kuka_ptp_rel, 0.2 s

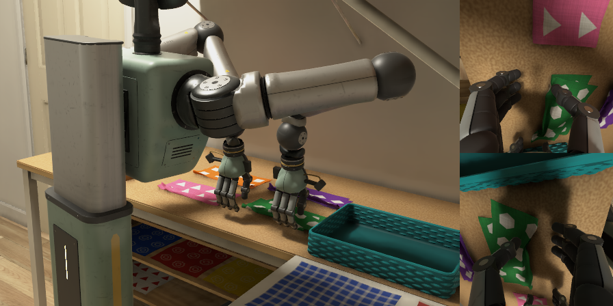R joints 111 47 -122 141 -67 -13 -10, 376 -205 823, 16 3 -99, -97 -16 -16, 51, tips 0 -35 145, 23 34 147, 0 33 147, -23 33 147. L joints 109 -2 -112 125 -68 -3 43, 344 -21 822, 16 3 -99, 98 15 16, 51, tips 0 35 145, 23 -34 147, 0 -34 147, -23 -33 147. Torso joints 646. Base. Camera -649 -1022 1373, 66 69 -28, 73 -69 3

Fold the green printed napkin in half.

R: PTP_REL {A1 2.21, A2 -0.60, A3 1.77, A4 -1.61, A5 -1.70, A6 6.74, A7 0.16}
R: GRIP(52.6)
L: PTP_REL {A1 1.06, A2 3.05, A3 1.88, A4 -0.58, A5 0.55, A6 4.39, A7 -3.59}
L: GRIP(52.7)
